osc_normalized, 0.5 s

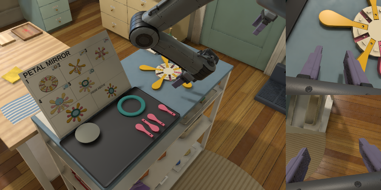R 404 -342 136, 22 29 -93, 74 -67 -3, 94. L 261 245 63, 44 32 -84, 60 -80 1, 42. Base. Camera -431 747 813, 64 -30 -71, -42 -91 0

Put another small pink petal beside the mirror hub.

[0.000, 0.000, 0.000, 0.000, 0.000, 0.000, -1.00, -0.338, 0.440, -0.009, 0.031, -0.069, -0.238, 0.10, 0.000, 0.000, 0.000]
